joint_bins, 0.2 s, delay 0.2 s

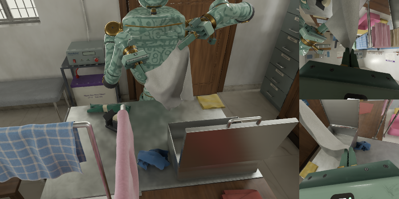R joints 55 5 -22 123 74 -127 55, 544 -55 317, 70 47 -54, 57 -82 3, 2. L joints 134 43 -104 92 148 -48 153, 580 84 466, 41 -78 -48, 91 32 25, 2. Torso joints 291. Base. Camera 1332 -43 769, -81 0 -59, 2 100 -3

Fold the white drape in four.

145 134 120 118 166 119 137 7 129 148 129 144 123 122 110 7 128 128 128 128
